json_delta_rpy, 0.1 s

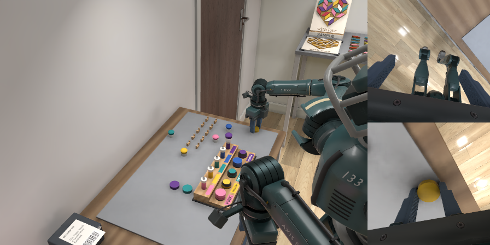R 104 -636 22, 0 0 -100, -80 -60 0, 35. L 376 153 287, 0 0 -100, 0 -100 0, 110. Base. Camera 556 577 913, -9 -82 -56, -99 12 -3

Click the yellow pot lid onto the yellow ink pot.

{"right": {"position": {"x": 1.4, "y": 2.3, "z": 6.8}, "grip": 0.23}}
